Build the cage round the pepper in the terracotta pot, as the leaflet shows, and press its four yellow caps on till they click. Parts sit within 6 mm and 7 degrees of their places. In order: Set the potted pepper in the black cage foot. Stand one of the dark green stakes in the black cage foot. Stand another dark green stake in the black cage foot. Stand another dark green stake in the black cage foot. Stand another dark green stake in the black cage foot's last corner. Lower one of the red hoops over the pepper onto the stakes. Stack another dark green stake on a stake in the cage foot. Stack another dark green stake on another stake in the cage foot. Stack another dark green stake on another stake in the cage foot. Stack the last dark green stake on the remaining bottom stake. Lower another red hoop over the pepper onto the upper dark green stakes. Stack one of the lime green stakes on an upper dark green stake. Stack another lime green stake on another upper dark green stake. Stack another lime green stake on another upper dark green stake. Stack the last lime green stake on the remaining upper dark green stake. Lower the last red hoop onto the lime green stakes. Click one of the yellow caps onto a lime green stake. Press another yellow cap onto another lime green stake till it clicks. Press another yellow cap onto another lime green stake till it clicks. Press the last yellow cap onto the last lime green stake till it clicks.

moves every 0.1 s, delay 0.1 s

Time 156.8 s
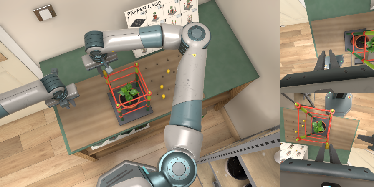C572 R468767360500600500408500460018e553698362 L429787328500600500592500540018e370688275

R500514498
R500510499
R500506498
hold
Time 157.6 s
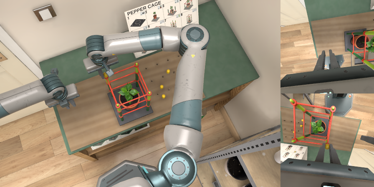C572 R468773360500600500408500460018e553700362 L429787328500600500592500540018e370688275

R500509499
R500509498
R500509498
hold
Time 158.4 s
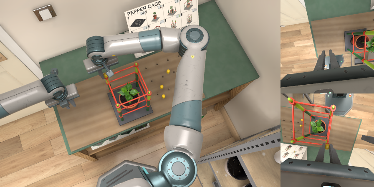C572 R468775360500600500408500460018e553701362 L429787328500600500592500540018e370688275

R500498498
hold
R500496497
R500489498
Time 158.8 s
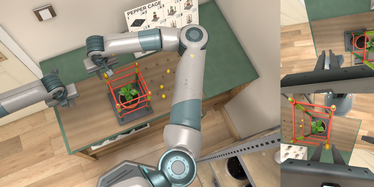C572 R468775360500600500408500460038e552701362 L428787328500600500592500540018e370688275

R501480499501500500494
R511468501
R525461502500500500500
R541461503499499500500
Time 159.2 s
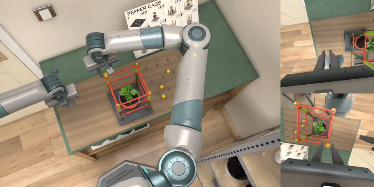C572 R469769360500600500408500460032e554699362 L428787328500600500592500540018e370688275

R554466504498498499500
R562478505498497498500e553490482
R565488506497496498500
R564503505497495498500
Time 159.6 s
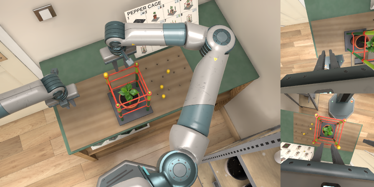C572 R489757363501600499409500458032e571693357 L429787328500600500592500540018e370688275

R562515504497495498500
R558529503497495497500
R553539502497495497500
R546548500497495497500
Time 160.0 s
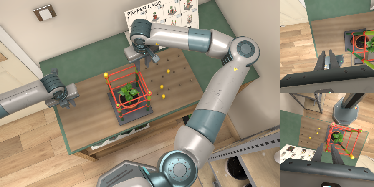C572 R509761365503600495412500453032e590696348 L429787328500600500592500540018e369688274

R540553499497495498500
R533557498498495498500
R529559497498495498500e510513492
R524562496498495498500
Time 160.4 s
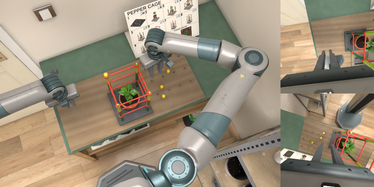C572 R526783366506599491415500447032e599703341 L429787328500600500592500540018e369688274

R521563495498495498500
R518564494498495499500
R516564493498495499500
R514564493498496499500
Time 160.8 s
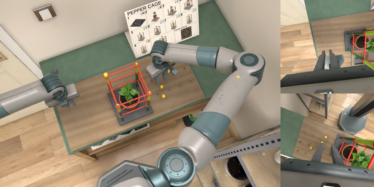C572 R533806364509599488419500441032e600708341 L428787328500600500592500540018e369688274

R511564492499497499500e485521508
R509563491e484522508
R508560491500499500500e484522507
R506548492
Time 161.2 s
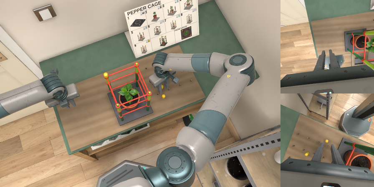C572 R537830362511598486421500439032e596716343 L429787328500600500592500540018e369688275

R504533494
R502517496
hold
hold
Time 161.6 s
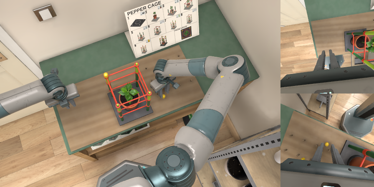C572 R539842360511598486421500438032e593721344 L429787328500600500592500540018e369688275

hold
R501504498
R501511498
R502518496
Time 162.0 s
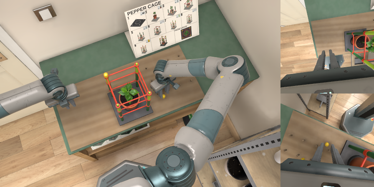C572 R539843360511598486421500438032e593722343 L429787328500600500592500540018e369688275

R502521496
R503519496
R502514497
R501507497
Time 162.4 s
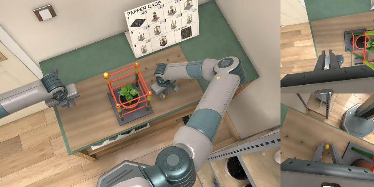C572 R540850359511598486421500438032e591725344 L429787328500600500592500540018e369688275

hold
R500500499
R499499499501500500468
hold
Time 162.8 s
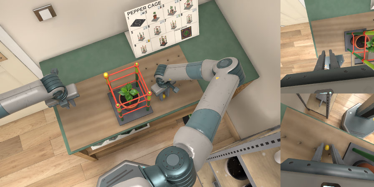C572 R540852359511598486421500438032e590727344 L429787328500600500592500540018e369688275

hold
hold
R500497499
R500490499
R500481499
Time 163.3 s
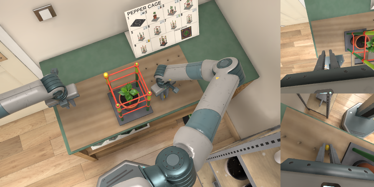C572 R540852359511599487421500438018e590727344 L429787328500600500592500540018e369688275

R499465499
R499451499
R498440499
R498436499e516473494
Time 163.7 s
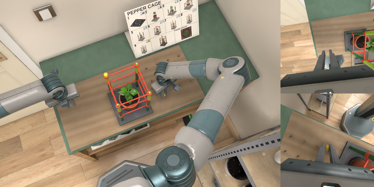C572 R540844359510599487421500438018e595721342 L429787328500600500592500540018e369688275

R495434499e513474495
R493434499
R491434499
R490435499
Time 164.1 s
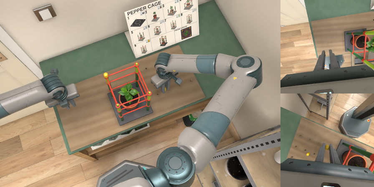C572 R539818360510599488421500438018e601712339 L429787328500600500592500540018e369688275

R486436499
R482436497
R477438495
R473440493e484484514
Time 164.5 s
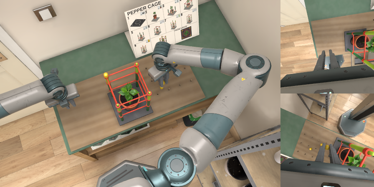C572 R534795360510599488421500439018e604706338 L429787328500600500592500540018e369688275

R467444489
R463447485
R458453479
R455460474
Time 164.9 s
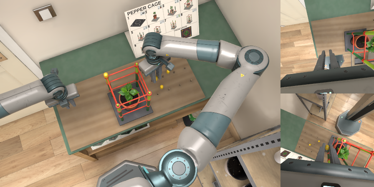C572 R523775357510599487421500438018e598700343 L429787328500600500592500540018e369688275

R452468469
R451474465
R450480461499499500500e450490525
R451484458e448489523
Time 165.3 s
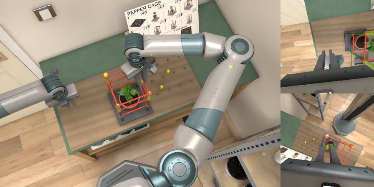C572 R507763347511599487421501438018e584697351 L429787328500600500592500540018e369688275

R453491455499500500500e447492521
R456498455e446496518
R465505462e456501514
R476512472e469506509
